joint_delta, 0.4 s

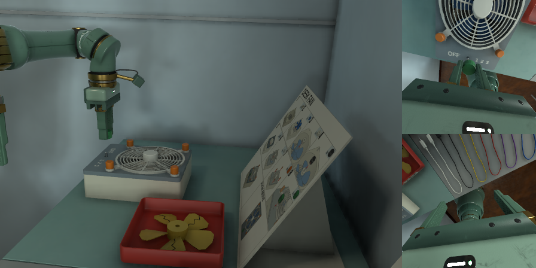R joints 126 29 -98 110 -102 105 -133, 440 -87 1014, 0 0 -100, 0 -100 0, 110. L joints 114 93 -99 140 128 -112 100, 327 365 917, 0 0 -100, 28 -96 0, 29. Torso joints 239. Base. Camera 861 -351 1205, -34 89 -31, 93 37 3

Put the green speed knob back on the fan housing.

L487502489501474521487490 B500500500
